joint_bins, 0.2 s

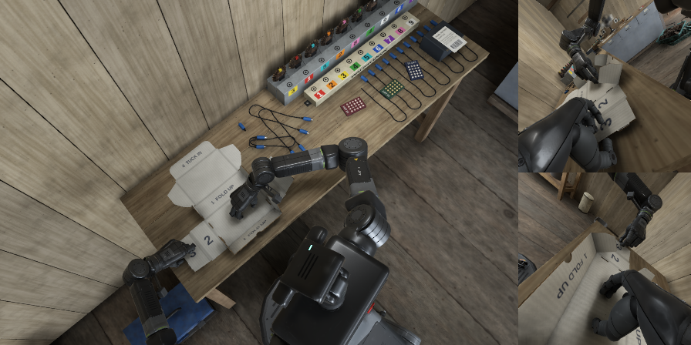R joints 46 49 -57 107 77 -59 -28, 420 -138 17, 1 0 -100, 30 95 1, 44, tips 15 17 124, 24 76 125, 6 77 125, -10 40 66, -21 39 59. L joints 57 31 -58 66 107 -78 -83, 496 122 10, -4 -21 -98, 21 95 -21, 16, tips 17 -25 106, 17 -69 107, 6 -44 74, -10 -40 66, -22 -40 59. Torso joints 284. Base. Camera 6 135 1484, 29 -26 -92, -81 -59 -9

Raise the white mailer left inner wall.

128 128 128 128 128 128 128 127 128 128 128 128 128 128 128 128 128 128 128 128 128 128 128 126 126 129 125 129 128 125 42 128 128 128 128 128 128 128 128 128 128 128 128 128 128 128 128 128 128 128
